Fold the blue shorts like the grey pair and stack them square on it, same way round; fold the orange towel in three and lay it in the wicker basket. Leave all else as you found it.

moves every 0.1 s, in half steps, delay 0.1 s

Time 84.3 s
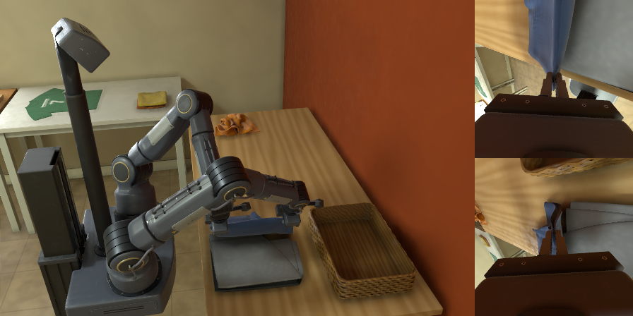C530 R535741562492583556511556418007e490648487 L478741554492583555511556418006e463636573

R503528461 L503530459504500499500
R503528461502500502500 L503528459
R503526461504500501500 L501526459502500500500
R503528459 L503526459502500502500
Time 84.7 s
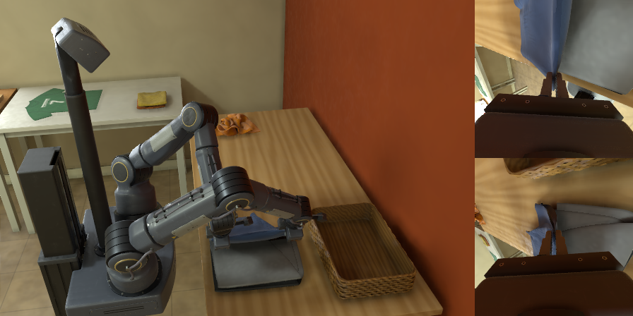C530 R537747553492582557511558419007e492651481 L479747545492582557511558419006e467642564

R503528459504500499500 L503528459504500501500
R503526461 L503528459
R503526459504500501500 L503526459502500500500
R503524459 L503524459502500500500e510538464
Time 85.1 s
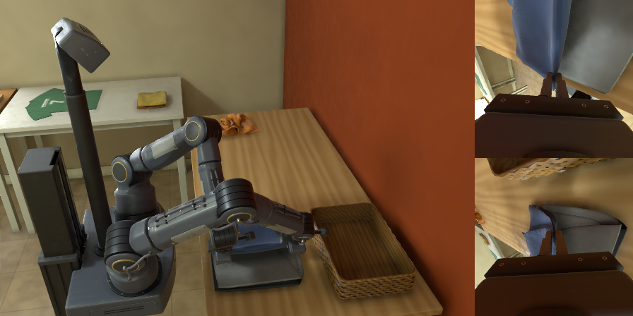C530 R538753545492580559511560421007e494655474 L480753536491580559511560421006e470649555

R505524457504500501500 L503524457504500499500e508540462
R505520459 L503522457e506540462
R505518457502500500500 L503518457502500500500
R503514459502500500500 L503516457502500500500
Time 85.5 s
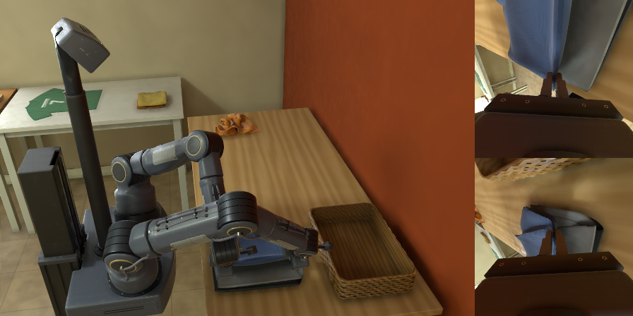C530 R539758536491578561511562422007e496660467 L481758527491579561511562422006e471657547

R503514459 L503514461
R502510467502500500500 L502510467
R502506477 L502506477500500500500
R502502486 L499504484
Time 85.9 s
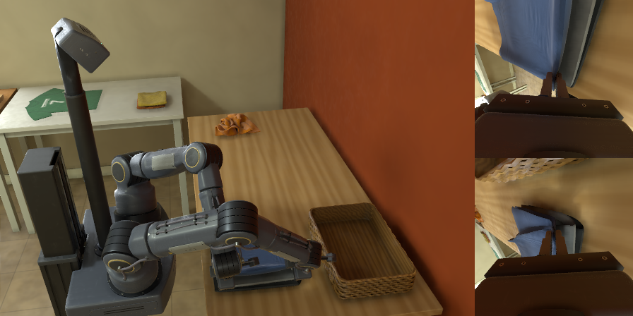C530 R540761528491578563511563423007e495662462 L482761519491578562511563423006e470663540

R499500492 L499502492
hold
hold
hold
R499500496502500500500 L499500496502500502500
